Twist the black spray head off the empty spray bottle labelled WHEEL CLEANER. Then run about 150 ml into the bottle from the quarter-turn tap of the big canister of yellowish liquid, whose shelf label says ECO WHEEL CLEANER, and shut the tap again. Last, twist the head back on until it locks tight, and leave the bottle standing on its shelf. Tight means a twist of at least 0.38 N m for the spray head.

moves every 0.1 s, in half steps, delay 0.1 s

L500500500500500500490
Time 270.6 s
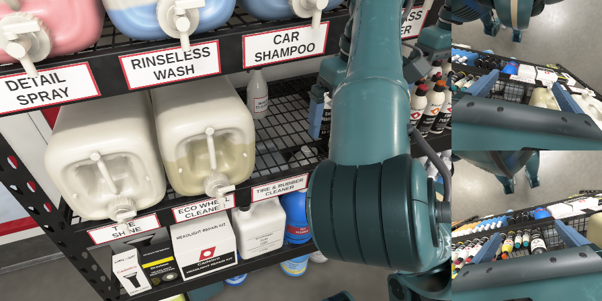C541 R601580383501600500404501472110e675539383 L548579353500600500404500473110e526547285

R500506498498504502500 L501502504502498498500
R497514496497512505500 L502506508501492494500e485508507
R495528493494520509500 L501512514502486487500e472518512
R490538492491528514500 L502516518502482481500e467522511
R490544490489534516500 L502520522504480479500
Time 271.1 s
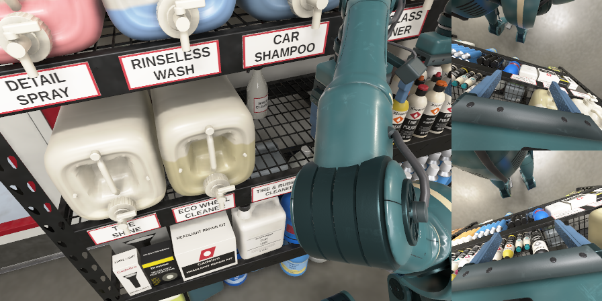C541 R600585382494600496401494485110e679540384 L548581356508600501407508465100e522550286

R489544488489536518500 L505520524504480479500
R489544488489536518500 L503520524504478479500
R490544490489534518500 L503518524506478478500
R490544490489534518500e528500497 L501518524506478478500
R490544490489534518500e525498493 L503518524504478479500
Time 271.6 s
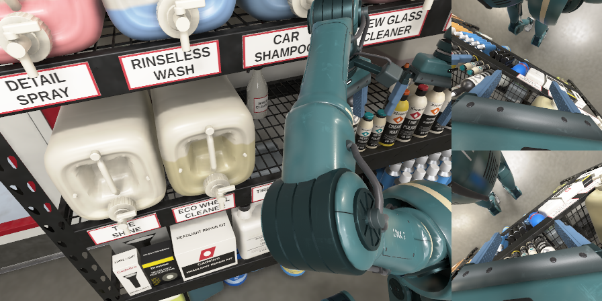C541 R598597379476597492404478518110e686541386 L549586362526596509419527448100e517555287

R490542490489534516500e521496492 L503518524504478479500
R490544492489534516500 L501518524504480479500
R490542492489534516500 L501518524506480478500
R490542492487534519500 L501518524506478478500
R490538492485534517500 L501516526504478479500
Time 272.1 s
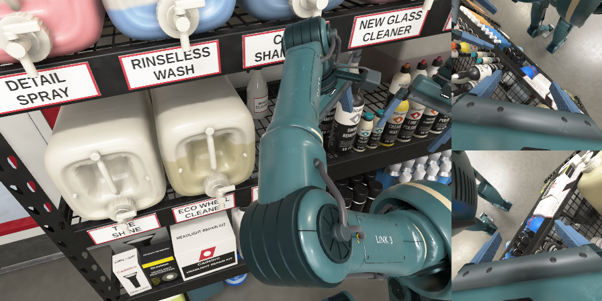C541 R595609376459591492419468549110e691540383 L549591368542589519437544435100e512561286

R491534494483532518500 L501516526504478479500
R491530496481530516500 L501518524504478479500e486524493
R493526495477528517500 L501518524504478479500e488526490
R493520495475526517500 L501516526504478479500e486526493
R493516497473522518500 L499516527506480478500e484530493
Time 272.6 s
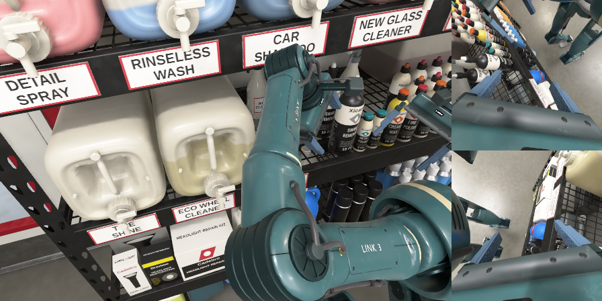C541 R593616375443582489441469574110e693541383 L550595375553579531461556427100e508567285

R493510497471520518500 L499516525506480478500
R494508499469520516500 L499516525504478479500
R496502499469518516500 L499516527504478479500
R496502499469516516500 L499516527504478479500
R496502501469516518500 L497516527504478479500
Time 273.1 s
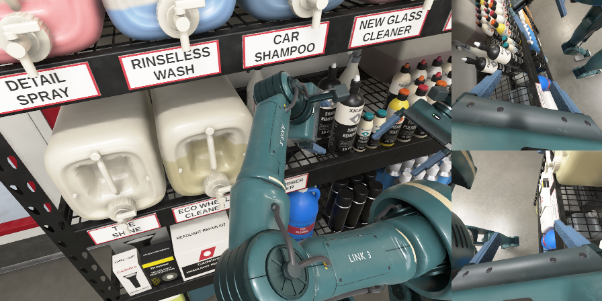C541 R591618374429568480459484590110e698547391 L549600381560566546487564424100e504575283

R496502501467516519500 L497516525504478479500
R496500501467516517500 L499516525504478479500
R494500501469516516500 L499516525504478479500
R494500501469516516500 L497516527504478479500
R496502503467516517500 L497516525504478479500
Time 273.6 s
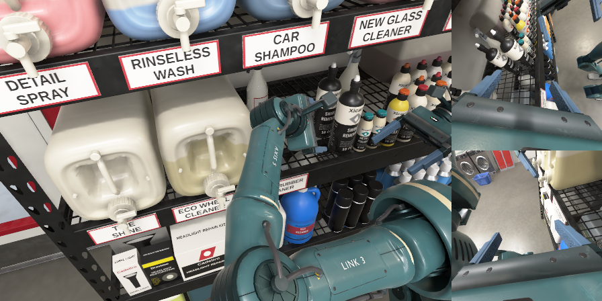C541 R590618374416549474474506596110e703559401 L549604388561552560515566427100e503580281

R498504502466516515500 L495516525504478479500
R498504502464514513500 L495516525504478479500
R498504502463512511500 L495516525504478479500
R499508504461510510500 L497516527504478479500
R501510504463506509500 L497516525504478479500
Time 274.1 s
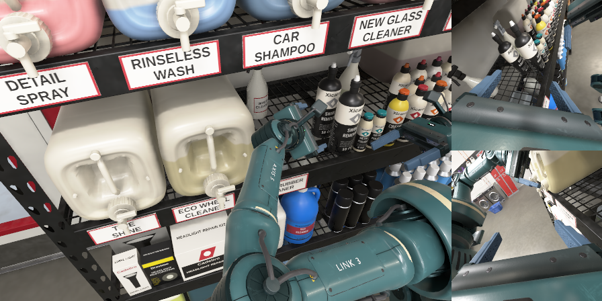C541 R589619375409530472484535592110e708578410 L548608395556539573541563435100e502582281

R503512504461504508500 L495518525504478479500
R503512504460502504500 L493516526506478478500
R502514502460500502500 L495518525504480479500
R502514502460498502500 L492516524504478479500
R505516503460496502500 L494518524504478477500
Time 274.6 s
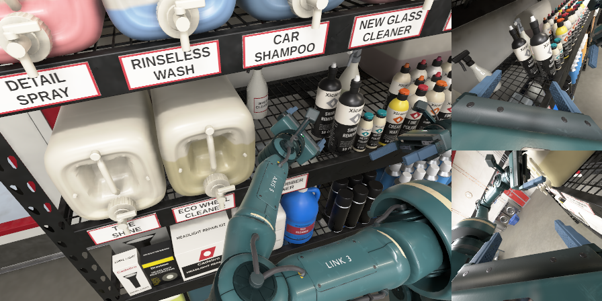C541 R590623375407516466483565574110e713602413 L546613401547525585565555447100e500587283

R505516503460496502500 L494516524504478479500
R504516501460496502500 L495516525504478479500
R505514503461496500500 L492518524504478479500
R505514503461496500500 L492518524504478479500
R503514504460498502500 L492516524504478479500
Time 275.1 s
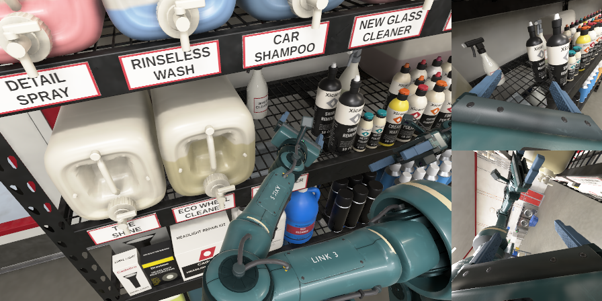C541 R591626376409502459481587546110e716622410 L545617407533514593583543464100e496595289

R503516504460498502500 L492518524504480479500
R503516505462496501500 L492518524504480479500
R503514505462496501500 L492518522504478479500
R505514505459496500500 L492518522504478479500
R505514503459496500500e502538479 L492518522504478479500
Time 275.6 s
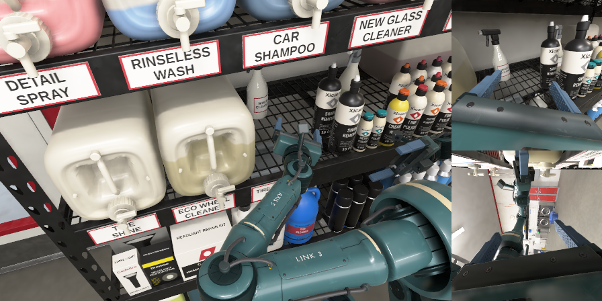C541 R592630377410486459479597511110e717637403 L543622413516506599595526483100e494609296

R503516505462496501500e500534480 L492518522504478479500e499564535
R503516505462498501500 L492520522504478479500e503562536
R504516507459496500500 L492518524506478478500
R503514505459494500500 L492518522504478479500
R504514507461494500500 L491516518502482481500
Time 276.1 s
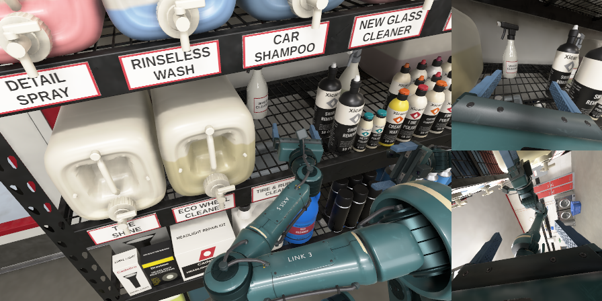C541 R593634378411471463480595475110e717646398 L541627419497501600600507503100e495627306

R503516505461492500500 L494512513503486485500
R503512504471494500500 L498508509502490491500
R500506502 L499504504
R500502500498500498500
R500500500
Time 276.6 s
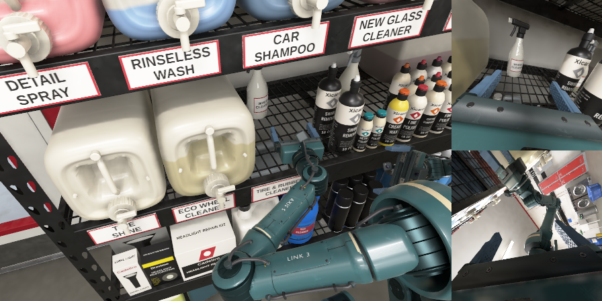C541 R594636379413465467481588456110e717649395 L540629421489500599599500511100e497633310

hold
R500504502490496500500 L499500515
R503510504475490499500 L500502539500502500500
R503516504467486496500 L503504569
R501516506465484497500 L505502597500502500500
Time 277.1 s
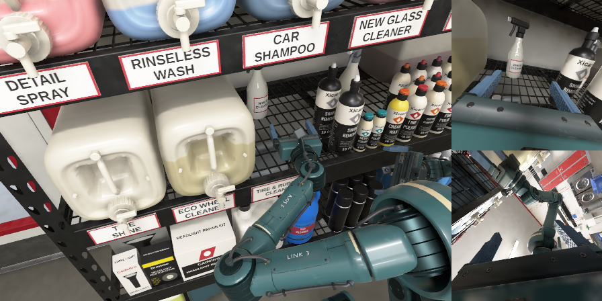C541 R594638380414461467486581443110e716650395 L540629429490500599599500510100e499637316

R501516504465482497500 L502502612
R501516506465480497500 L497504617500498498500
R503516504467478496500 L483506611500490498500
R503516504469476496500 L466508609500478500500
R501516504469476496500 L452508597500468500500
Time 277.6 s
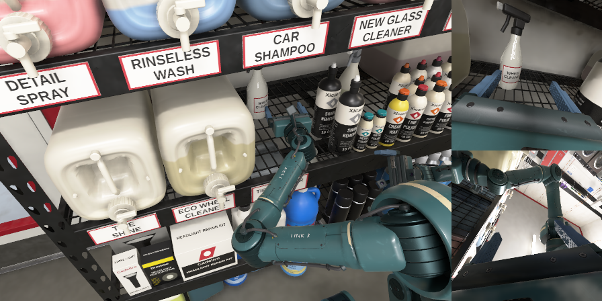C541 R594642381419453464501559419110e712651397 L537631458483500599599500517100e509645340

R501514506468478494500 L443508583500462500500
R501514504468478494500 L447506561500464500500
R501516504469478496500 L460506543500472500500
R501516504467476496500 L474504525500482498500
R501514504467476496500e478500511
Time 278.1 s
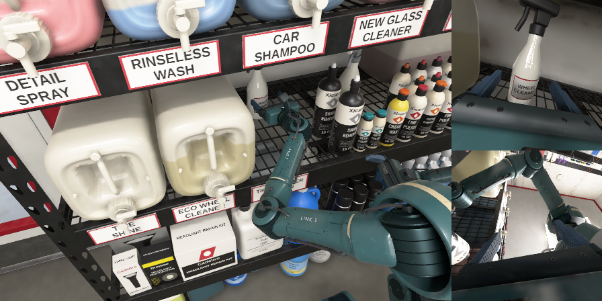C541 R595647382424446463522533408110e708652399 L526632473458500591591500542100e521647356

R501514506469478496500 L496500501
R501516504469478496500
R501516506469476496500
R501514506469476496500
R501512506471480496500 L500500500
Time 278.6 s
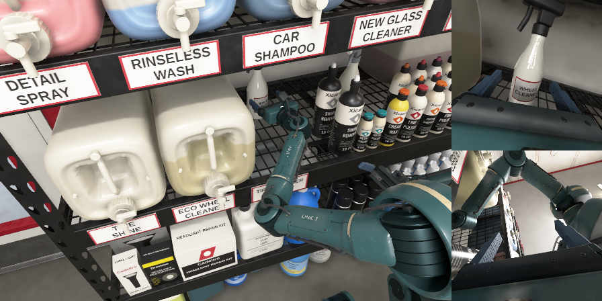C541 R595650384430438464542505409110e702653400 L525632473457500590590500543100e521647356

R501510504477486496500
R502506498487496498500
R504504491498510500500
R506500489502512502500
R505500495502508502500
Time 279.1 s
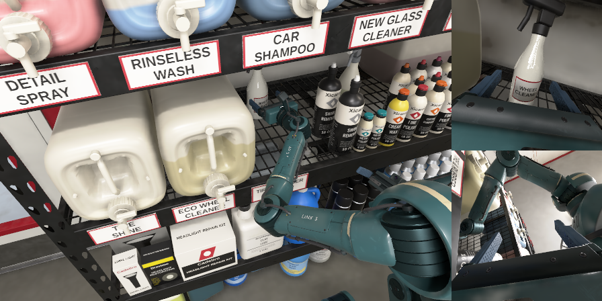C541 R596652382430435470543495410110e703655398 L525632473457500590590500543100e521647356

R500500500
hold
hold
L498502509
L492504522
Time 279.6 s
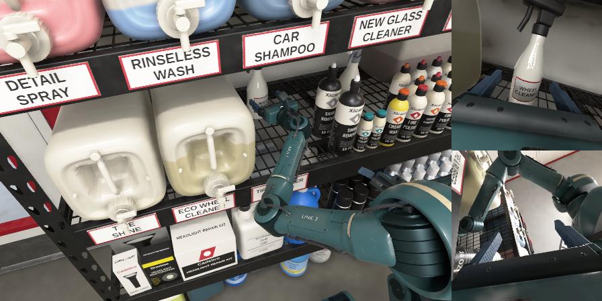C541 R596652382430435471542496409110e703655398 L525633474457500590590500543100e521647356

L487506537500502500500
L481508549
L480508553500504500500
L481508551
L483506540500504500500
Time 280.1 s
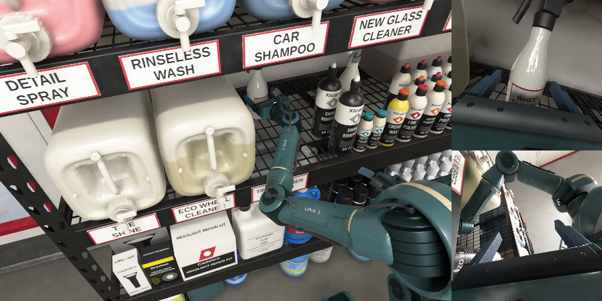C541 R596652382430435471542496409110e703655398 L520635486459500591591500541100e526643363

L487504529
L491502518
hold
hold
L500498500500500500460
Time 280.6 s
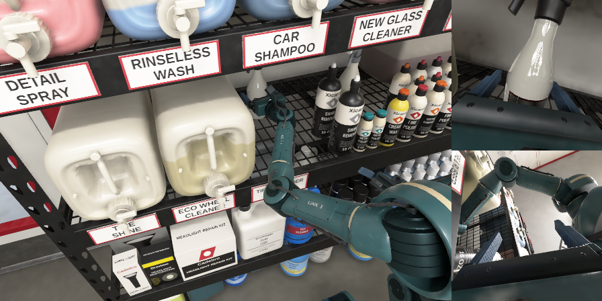C541 R596652382430435471542496409110e703655398 L519635490460500592592500540100e528641366

L500500500500500500460
L500500500500500500460
L500500500500500500460
L500500500500500500460
L500500500500500500490
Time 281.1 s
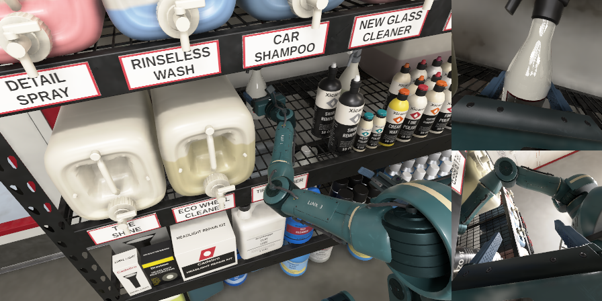C541 R596652382430435471542496409110e703655398 L519635490460500592592500540078e528641366

L500500500500500500490
L500500500500500500490
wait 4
L502486500
L507474493
L530470466502506500500
L555478438502512502500
L570488419500514502500
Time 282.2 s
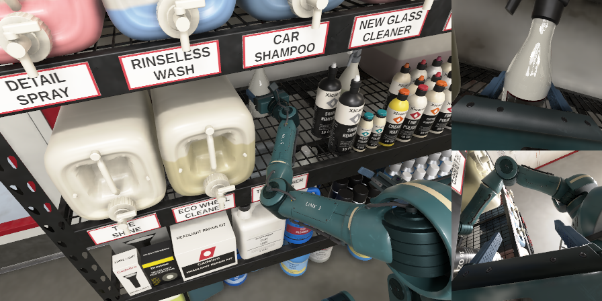C541 R596652382430435471542496409110e703655398 L524630484464500593593500536078e523642362

L570492413500516500500
L563494404500524500500
L549494399500530500500
L533494398500536502500
L525496399500538502500
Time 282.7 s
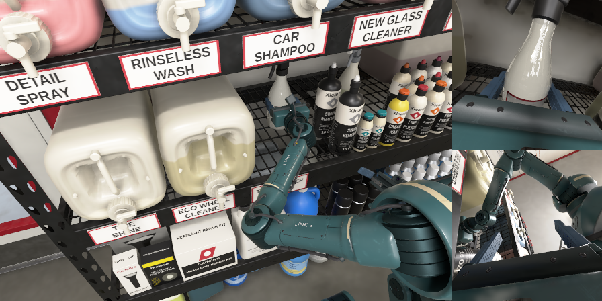C541 R596652382430435470542496409110e703655398 L539628459485500599599500515078e509644341

L519496398500540500500
L517494399500540500500
L516494397500540500500
L519496398500540500500
L519498413500534502500
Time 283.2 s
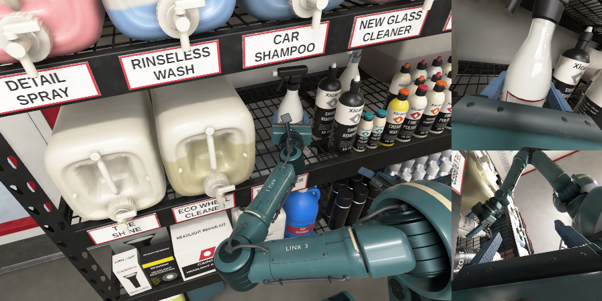C541 R596652382430435470542496409110e703655398 L543627432520500598598500480078e496630313

L521500429500526502500
L520502437500524500500
L521502439500522500500
L523504442500520500500
L524504444500518500500
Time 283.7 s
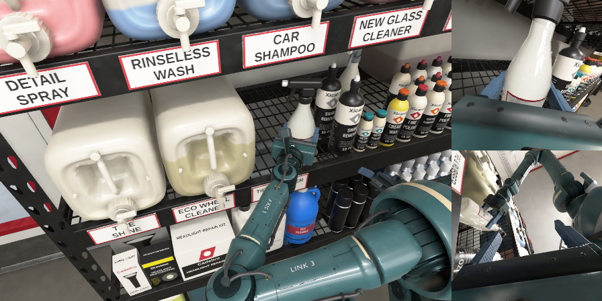C541 R596652382430435470542496409110e703655398 L549627415540500592592500460078e496625296

L522502445500518500500
L526502436500522500500e523524442
L533504418502530498500e541550429
L531508408501534496500e556564424
L523506408505536493500e564568432
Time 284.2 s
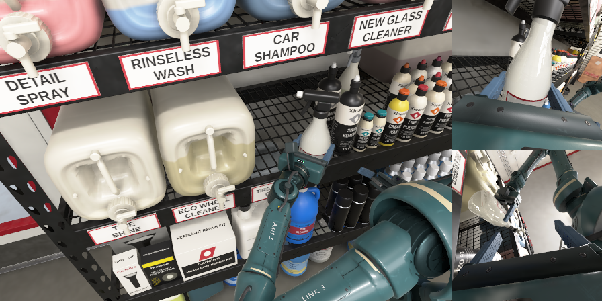C541 R596652382430435471542496409110e703656398 L556628397560498580580499440078e504634280

L513506420508536488500e560564453
L504506436509536484500e548558476
L495506446511534482500e535546493
L492506449511534482500e525536501
L491504455509532482500
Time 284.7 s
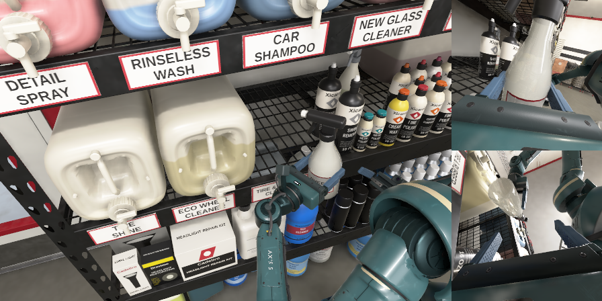C541 R596652382430435470542496409110e703656398 L558629380579483558558496419078e516647274

L491504463507526486500
L493504475506518491500
hold
hold
hold
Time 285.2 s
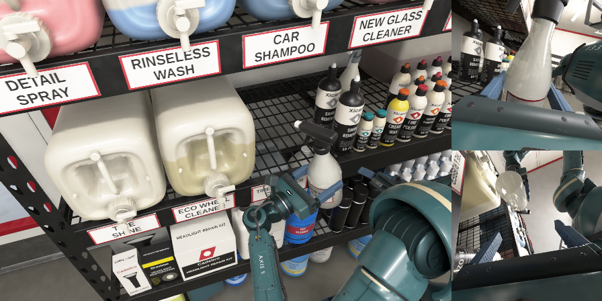C541 R596652382430435471542496409110e703656398 L556630374585475546547495412078e517650275

R500502500 L500502500
R500508500e499504504 L500508500e500508500
R500520500e499516504 L500520500e500520500
R500532500e500530502 L500532500e500532500
R500542500e500540498 L500542500e500540500
R500552500e498546498 L500550500e502546500
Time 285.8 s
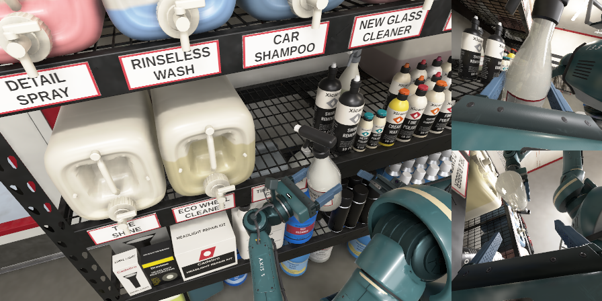C541 R596657382430435471542496409110e703661398 L556635374585475546547495412078e518656275

R500554500e498548498 L500554500e502548500
R500550498e500548498 L500548500e500546500
R500542500e502544500 L500542500e500544500
R500542500e502542500 L500542500e500542500
R500544500e500542500 L500544500e500544500
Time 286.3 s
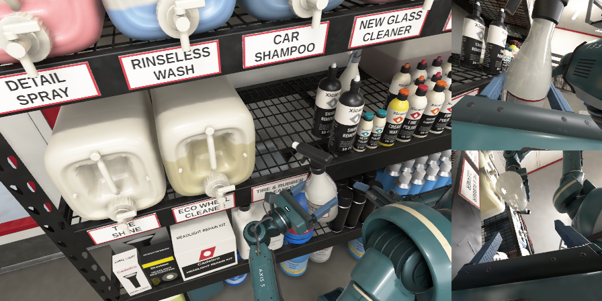C541 R596670382430435470542496409110e703673398 L556648374585475546547495412078e518668275

R500544500e500542500 L500544500e500544500
R500542500e502542500 L500540500e500544500
R500540500e502542500 L500540500e500542500
R500542500e502542500 L500540500e498542500
R500544500e500542500 L500544500e500542500
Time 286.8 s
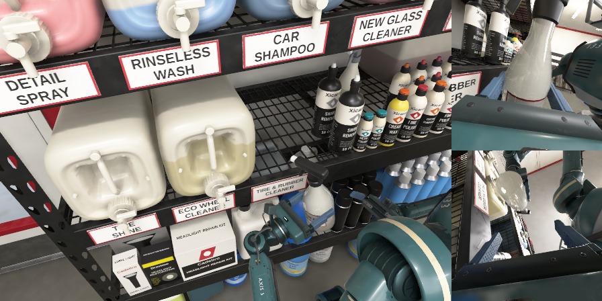C541 R596681382430435471542496409110e702684398 L556659374585475546547495412078e518679275

R500542500e500542500 L500542500e500542500
R500540500e502540500 L500540500e500540500
R500540500e502540500 L500540500e500540500
R500540500e502540502 L500540500e498540500
R500536500e502540502 L500536500e498542500
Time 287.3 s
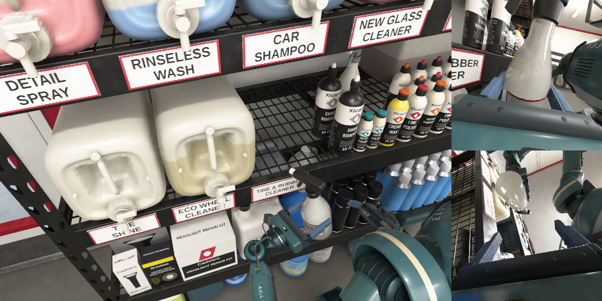C541 R596692382430435471542496409110e702695398 L556670374585475546547495412078e518690275

R500530500e505538503 L500528500e496540501
R500518500e504524501 L500518500e498526500
R500508500e502510502
hold
hold
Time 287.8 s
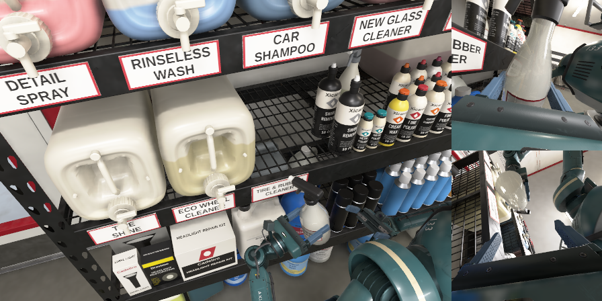C541 R596697382430435471542496409110e703701398 L556675374585475546547495412078e517695275

hold
R481498496
R458494492
R432490487
R413490483
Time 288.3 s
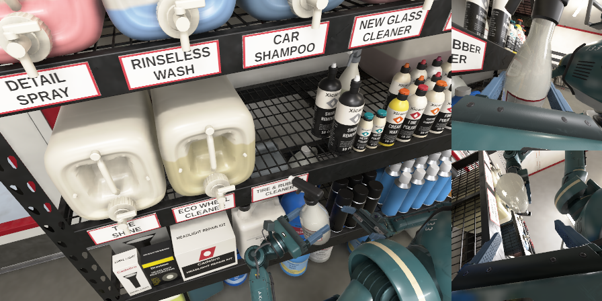C541 R588696381430435470542496409110e697703399 L556675374585475546547495412078e517695275

R404488480
R402486481
R404486480500500498500
R408488479e415502494
R424492478e427500492
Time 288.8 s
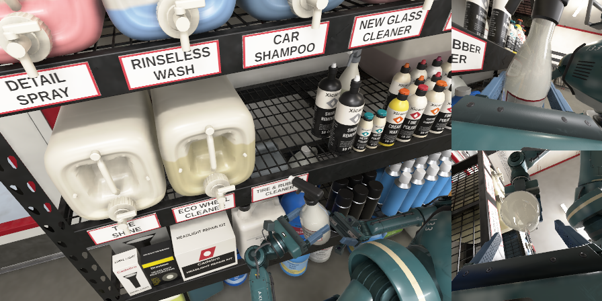C541 R564692376430435470542496409110e674707397 L556675374585475546547495412078e517695275

R438494478e442502487
R456498482
R469498486
R482500493
R493500497
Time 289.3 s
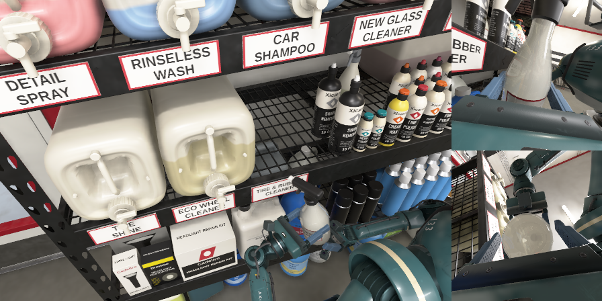C541 R553691371430435470542496409110e664707394 L556675374585475546547495412078e518695275

hold
hold
R500500500500500500460
R500500500500500500460
R500500500500500500460
R502500500500500500460
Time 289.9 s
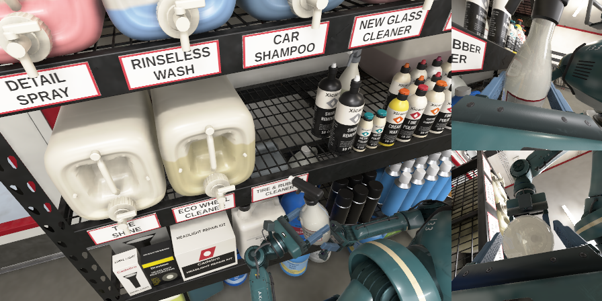C541 R552692371430436470542496409096e664707394 L556675374585475546547495412078e518695275

R502500500500500500460
R500500500500500500460
R500500500500500500490
R500500500500500500490
R500500500500500500490
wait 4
L500500500500500498532
